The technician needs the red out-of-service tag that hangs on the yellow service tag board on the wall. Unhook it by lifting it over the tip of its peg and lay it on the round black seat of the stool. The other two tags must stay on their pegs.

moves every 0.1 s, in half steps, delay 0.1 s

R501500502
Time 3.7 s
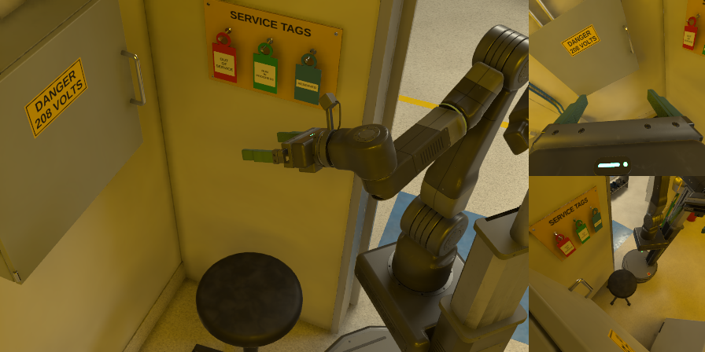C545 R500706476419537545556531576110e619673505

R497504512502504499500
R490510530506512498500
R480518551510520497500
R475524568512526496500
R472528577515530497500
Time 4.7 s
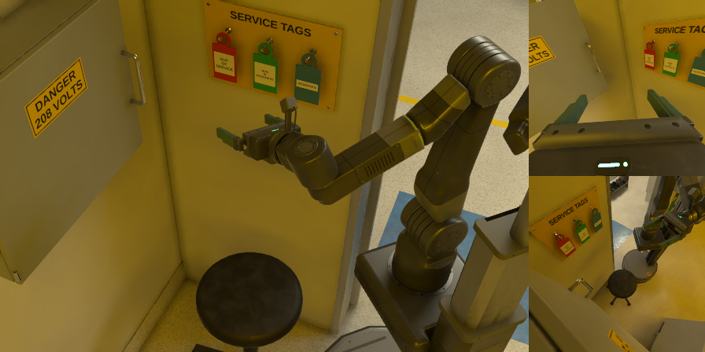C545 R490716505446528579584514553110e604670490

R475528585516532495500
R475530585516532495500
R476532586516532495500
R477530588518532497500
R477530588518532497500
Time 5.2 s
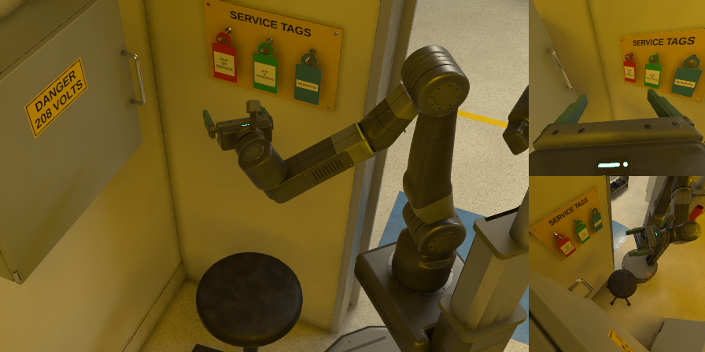C545 R482725528473517595596504527110e580673485

R480532589518530497500
R480532589518530497500
R481532590519530496500
R481534590519530496500
R483536589519530496500
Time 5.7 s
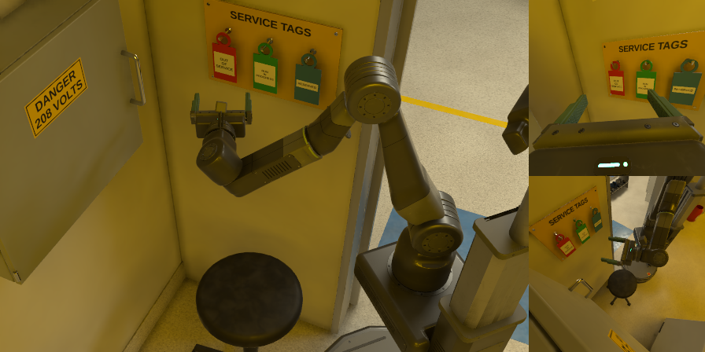C545 R476733552502501600600498498110e553682490

R483536589518530497500
R485536588520530498500
R487534584520528498500
R489534577518526497500
R494526564513520498500
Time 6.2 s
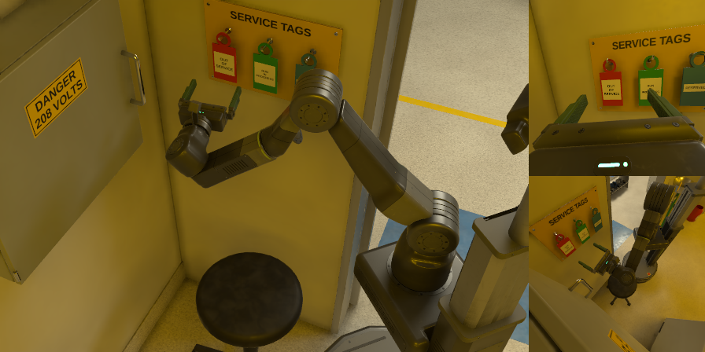C545 R471743575529483594596498471110e529700504

R495520548512516499500
R498512528507510500500
hold
R504498499
hold
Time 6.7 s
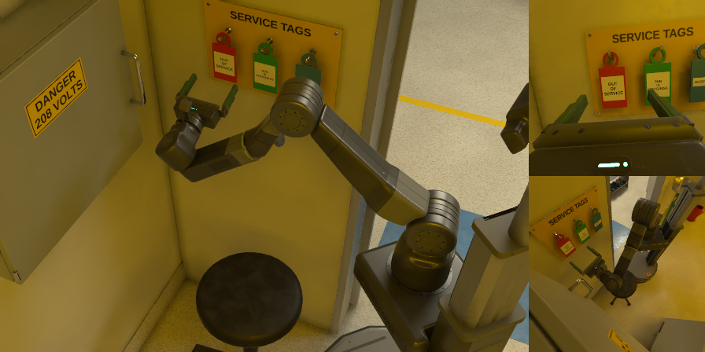C545 R470748585538477589592500460110e520711513

hold
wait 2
R503496498
R505494496
hold
hold
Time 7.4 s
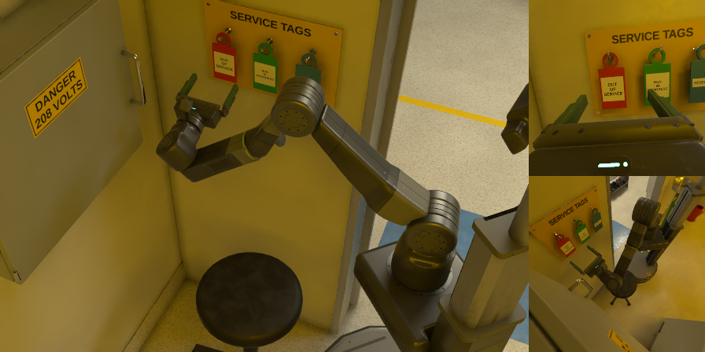C545 R470747584538477589592500461110e521711513

hold
R504494519503500500497
R508488541
R515488561
R519488568500500500497
R521492564
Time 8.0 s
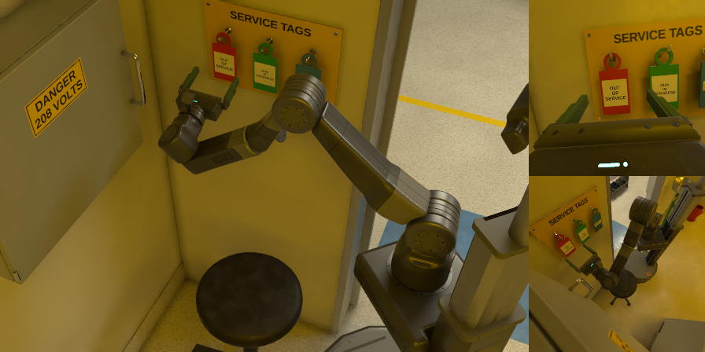C545 R471746592538476589592500461107e522711517

R521494549500500500497
R516498533
R512498521500500500497
R507498510
R504498502501500502497
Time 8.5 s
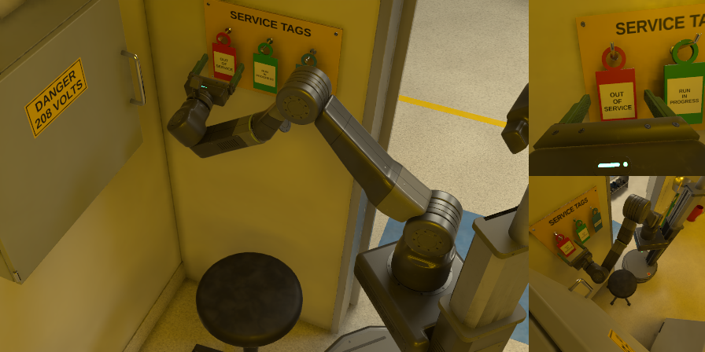C545 R475745604538476589592500460098e524711524

hold
R504498499500500500497
hold
R503498498500500500497
R503498498
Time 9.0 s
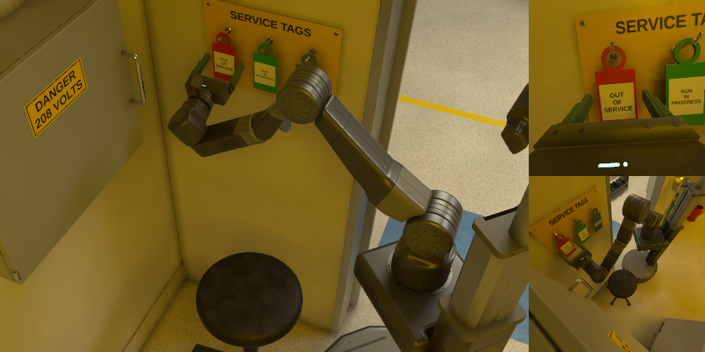C545 R475745605538476589592500460092e524711524

R503498498500500500497
hold
R502498499500500500497
hold
R504498499500500500497
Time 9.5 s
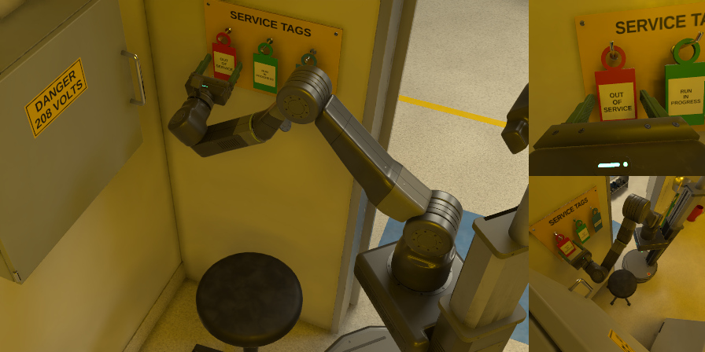C545 R475745605538476589592500460083e524711524

hold
R504496499501500502497
hold
R502498499500500500497
hold
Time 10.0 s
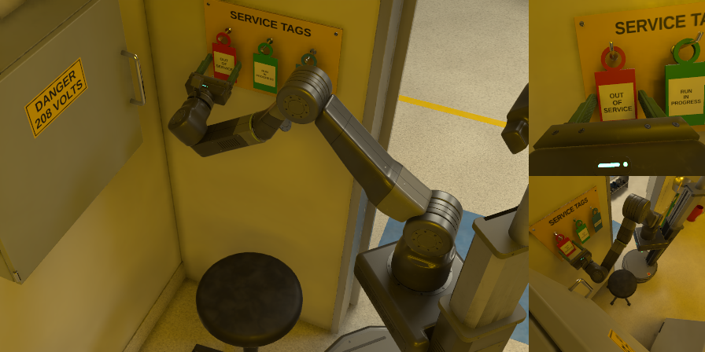C545 R475745605538476589592501460077e524711524

R503498498500500500497
hold
R503498498500500500497
hold
R502498499500500500497
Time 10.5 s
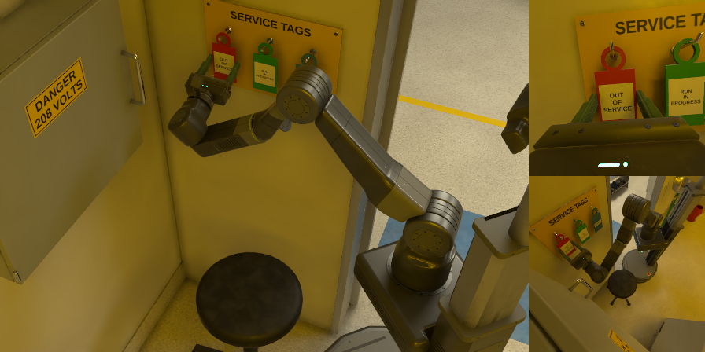C545 R475745605538476589592500460069e524711524

hold
hold
R504498499
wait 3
R503488498
R503478498
R501476494
R499484488
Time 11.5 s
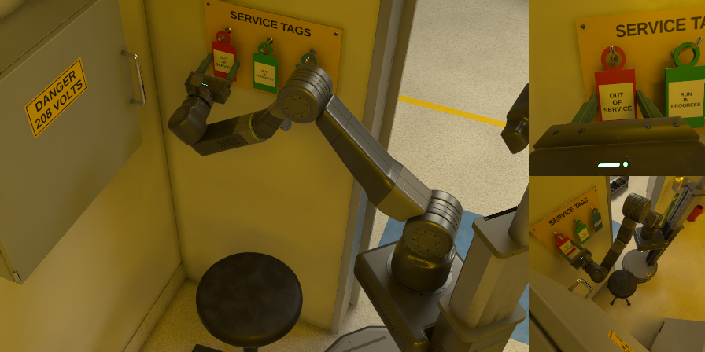C545 R475743605538476589592500460069e525711524

R492492476
R489496464
R485498459
R486498461
R490498470
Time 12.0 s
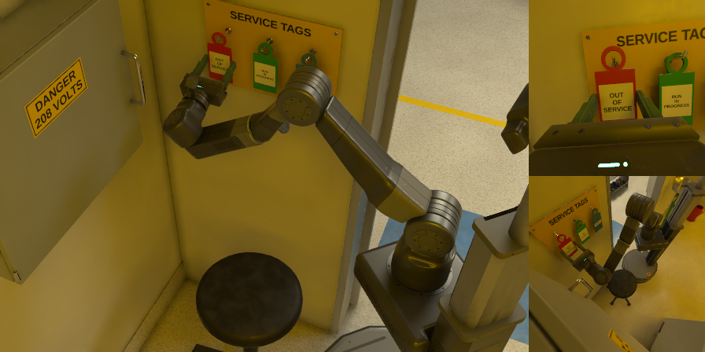C545 R472741598538476589592500461069e524710520

R495498479
R499498488
hold
hold
hold
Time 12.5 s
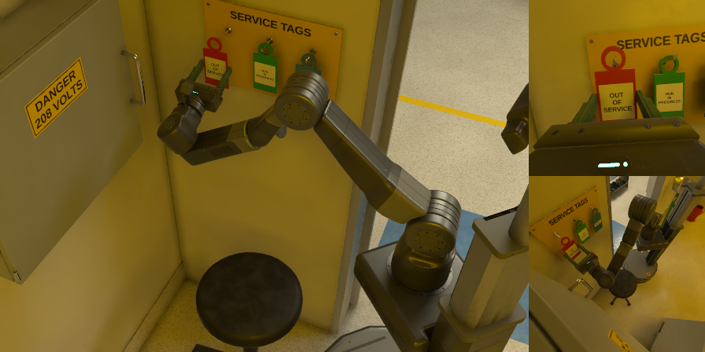C545 R470741593538476589592500460069e523710517

R502518486496496501500
R500540473490490500500
R498562457486486498500
R501578450480484497500
R503588446478482496500
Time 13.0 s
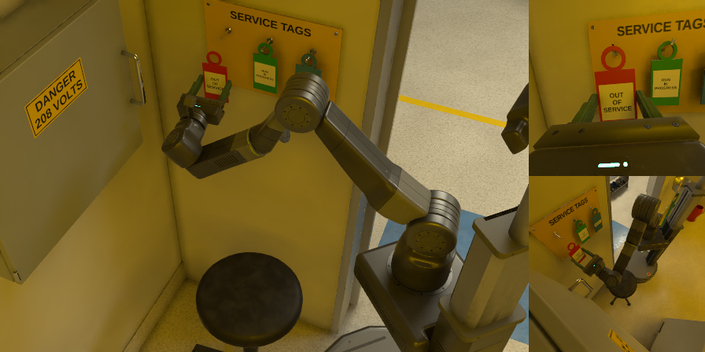C545 R470752587531482593595496468069e523709514

R507590448476480498500
R509592451476480498500
R512594455474480499500
R513598456474482499500
R517598458473482497500
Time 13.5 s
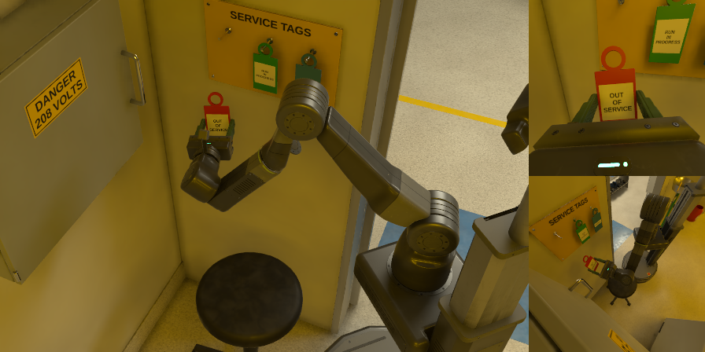C545 R471777574513503599599488488069e523707505

R518600460472482498500
R522600462470482500500
R521600460470482497500
R519598459470482497500
R521598458469484498500
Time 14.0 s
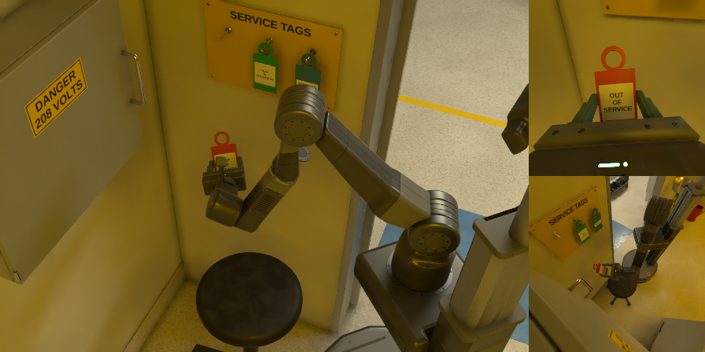C545 R476804563496528596599485508069e521708501

R523596456469484498500
R523596454470484497500
R522596452470484497500
R522596449468484496500
R522596449468484496500
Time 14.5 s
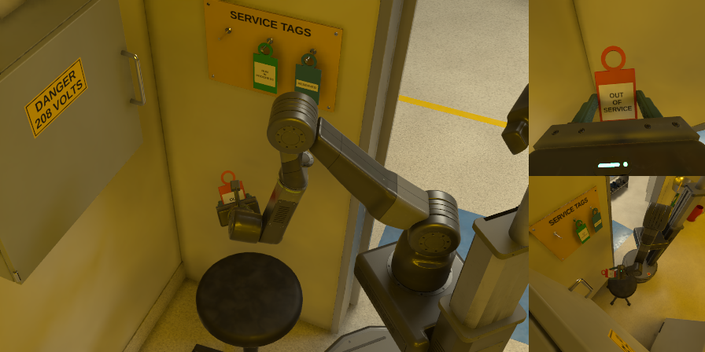C545 R481831550484553583596487527069e517712501

R522594449466486495500
R524594448466486495500
R523592444468486494500
R523592444467486492500
R522590445467488492500
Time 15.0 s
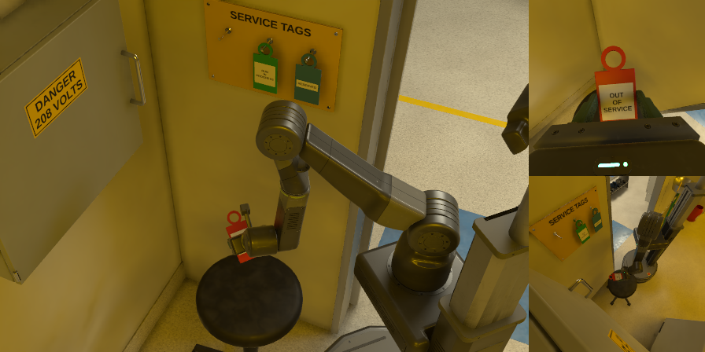C545 R487856536478576561590492542069e512721505

R521586448467488492500
R519578451470488492500
R516570461473490493500
R510556470478492494500
R508542480482496496500
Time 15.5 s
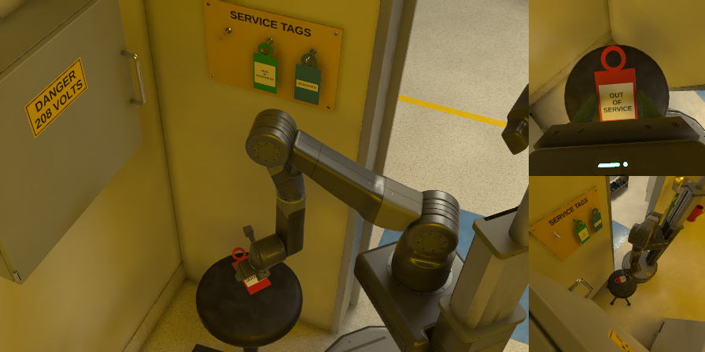C545 R492878523480591536585498552069e506733513

R505522489489498498500
hold
hold
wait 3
R500498500
hold
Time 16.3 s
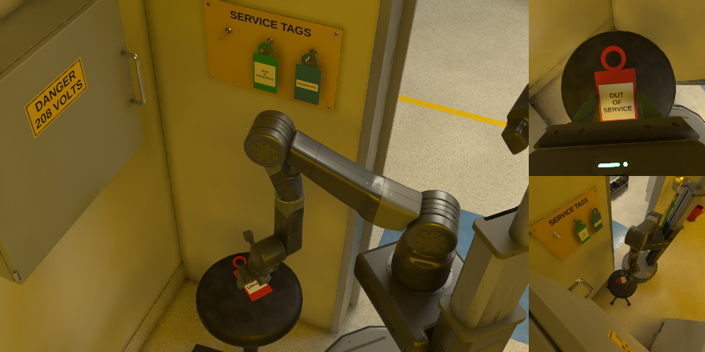C545 R493882522481593530585500553069e506737516

R500498500
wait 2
R502518499
R502540499
R503556498500498500500
R503558498
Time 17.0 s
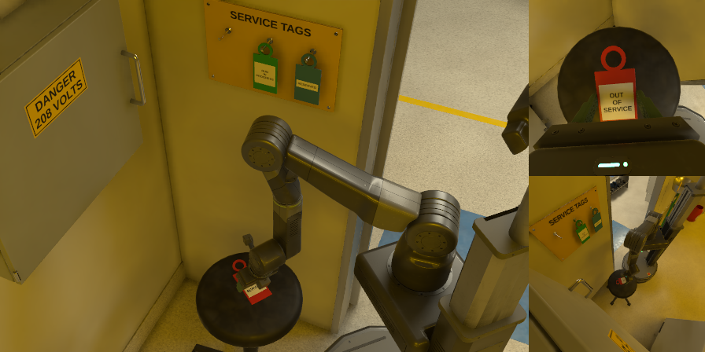C545 R493888521481593530584500553069e504741517

R502550499
R502538499
R502524499
R502514499
R500506500
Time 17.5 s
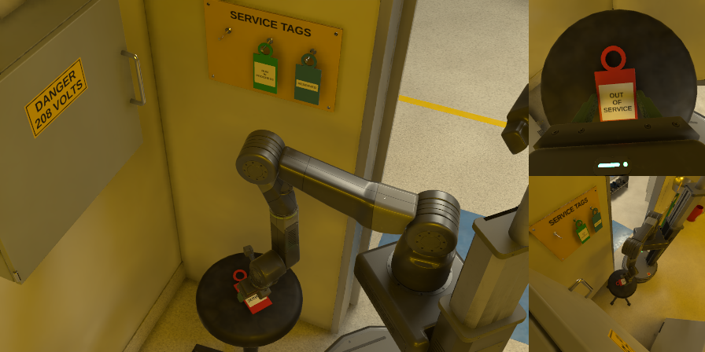C545 R493899521481593530584500554069e501754519

hold
hold
R502498499500500500519
hold
hold
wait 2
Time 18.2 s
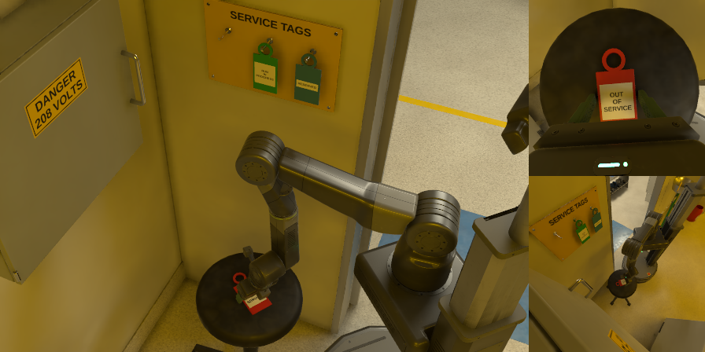C545 R493899521481594530584500554088e500754519

hold
R503496500500500500522
R503480498
R505458494
R507434490
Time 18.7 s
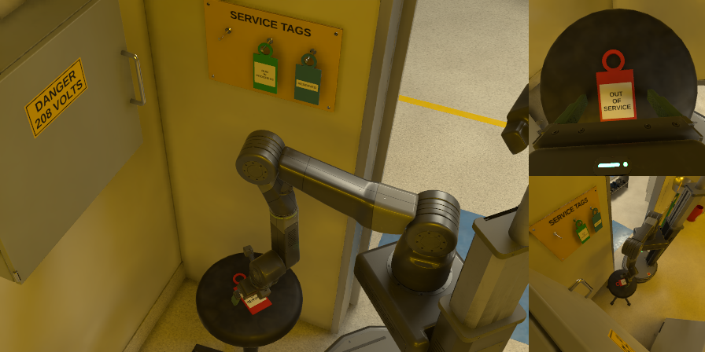C545 R493898521481594530584500554110e501753518

R509418486
R509410486
R511412485
R509426489
R507446493
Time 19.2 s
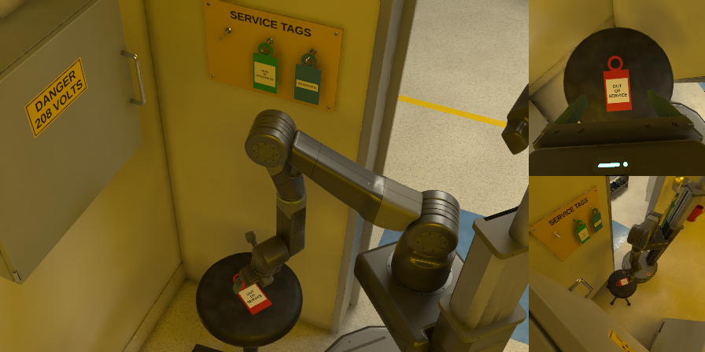C545 R495877518481594530584500554110e507732513

R505472496
hold
hold
hold
hold
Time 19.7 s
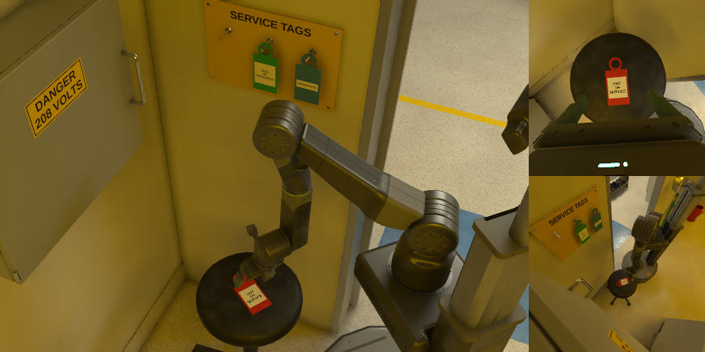C545 R496870517481594530584500554110e510725510

hold
hold
hold
hold
hold
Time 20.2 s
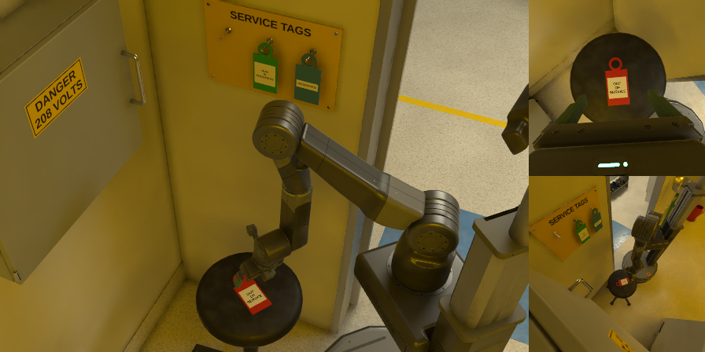C545 R496870517481594530584500554110e510725510

done
